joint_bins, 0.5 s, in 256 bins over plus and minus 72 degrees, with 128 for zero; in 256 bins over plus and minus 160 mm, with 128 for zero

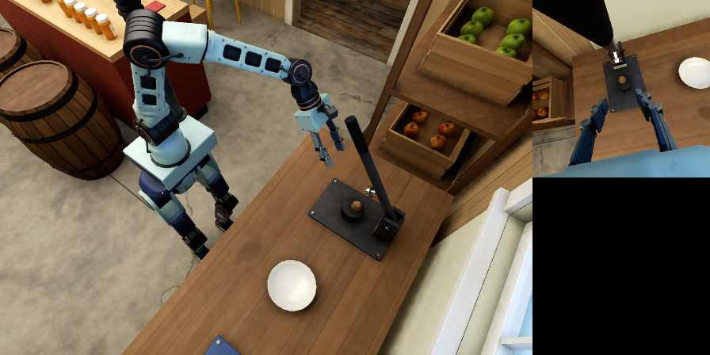R joints 1 16 43 105 -46 43 65, 541 253 291, 54 1 -84, 2 -100 0, 60. Torso joints 442. Camera 716 -279 1047, -33 39 -86, 80 60 -3

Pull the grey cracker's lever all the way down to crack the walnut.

128 134 132 86 149 169 99 112 128
